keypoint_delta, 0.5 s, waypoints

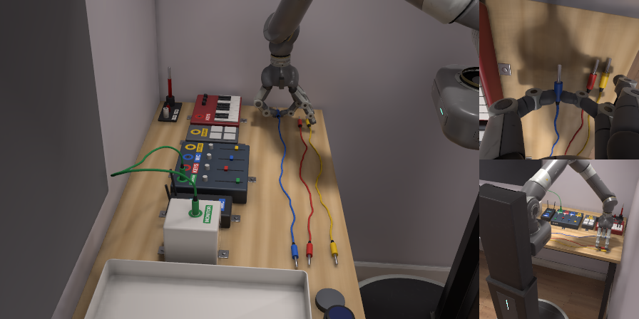R 152 726 1409, 5 100 0, 100 -5 1, 5, tips 0 -17 157, 30 105 171, 0 11 159, -30 102 173. Base. Camera 1564, 2 54 84, 100 -4 0

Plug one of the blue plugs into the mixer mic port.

R500481500505500500496501500t500520487i500493504m500467475r500492504 B500500500
